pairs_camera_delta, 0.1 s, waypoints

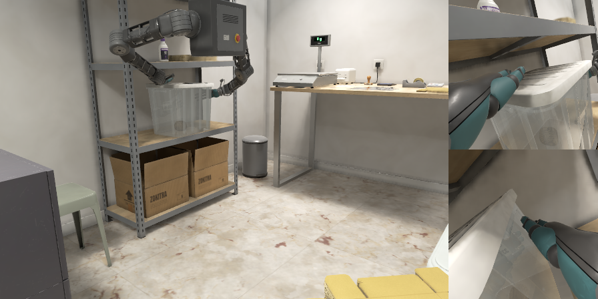R -173 -387 2649, -72 49 -49, -61 -11 78, 30, tips 56 104 75, 27 143 97, 4 154 102, -18 145 98. L -345 -377 2281, 28 64 72, 26 67 -70, 30, tips 56 -104 74, 27 -143 97, 4 -153 101, -18 -145 98. Base. Camera 1101, -2 -97 -24

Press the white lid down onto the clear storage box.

R: position x=-2 y=+1 z=-2 rotation rx=+0.6 ry=+0.1 rz=-0.5 grip=+1 thumb thumb_x=+0 thumb_y=+0 thumb_z=+0 index index_x=+0 index_y=+0 index_z=-1 ring ring_x=+0 ring_y=+0 ring_z=+0 | L: position x=+3 y=-2 z=+7 rotation rx=-0.1 ry=+0.3 rz=+2.2 grip=-1 thumb thumb_x=+0 thumb_y=+0 thumb_z=+0 index index_x=+0 index_y=+0 index_z=+0 middle middle_x=-1 middle_y=+0 middle_z=+0 ring ring_x=+0 ring_y=-1 ring_z=-1 | base forward=+0 left=+0 turn_left=+0.0
